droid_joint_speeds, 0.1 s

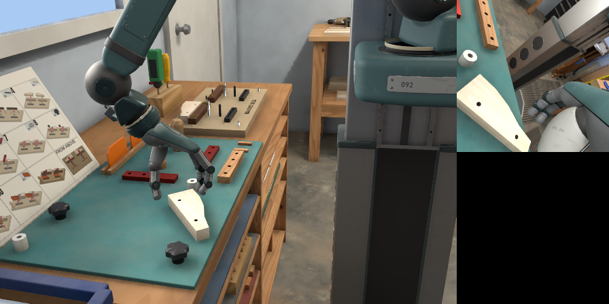R joints 70 58 87 69 163, 209 -436 895, 18 5 -98, -56 83 -6, 70, tips 15 5 125, 24 89 126, 6 89 125. Torso joints 756. Base. Camera 902 -154 1284, -89 -24 -39, -24 97 -3

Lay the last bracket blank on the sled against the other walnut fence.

[-0.02, 0.02, -0.03, 0.02, 0.02, 0.27, 0.000, 0.000, 0.000, 0.000, 0.000, 0.000, 0.000, 0.000, 0.000, 0.000, -0.173, 0.000, 0.00]
